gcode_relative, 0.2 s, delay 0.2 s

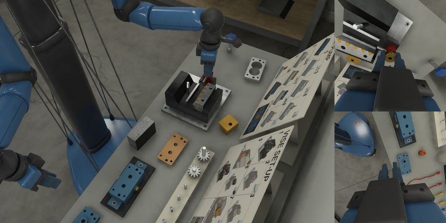R 336 -347 164, 17 31 -93, 99 -3 17, 16. L 423 288 117, 0 0 -100, -43 90 0, 29. Base. Camera 838 -377 973, -40 41 -82, 77 63 -6

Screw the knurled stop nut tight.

T2 G91 G1 X0.1 Y0.0 Z0.9 A0.0 B0.0 C12.4 S44.1
